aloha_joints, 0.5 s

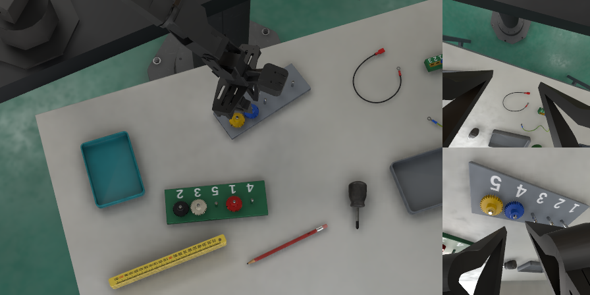R joints 42 25 97 1 35 -1, 442 -124 57, 28 26 -92, -67 74 0, 28. L joints 54 18 81 2 83 51, 314 112 175, -5 1 -100, 5 100 1, 66. Camera 951 -413 1416, -31 13 -94, 42 91 -1
[0.938, 0.316, 1.418, 0.036, 1.444, 0.883, 1.00, 0.734, 0.444, 1.689, 0.010, 0.614, -0.011, 0.42]

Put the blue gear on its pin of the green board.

[0.938, 0.316, 1.418, 0.036, 1.444, 0.883, 1.00, 0.740, 0.480, 1.712, 0.009, 0.553, -0.011, 0.35]
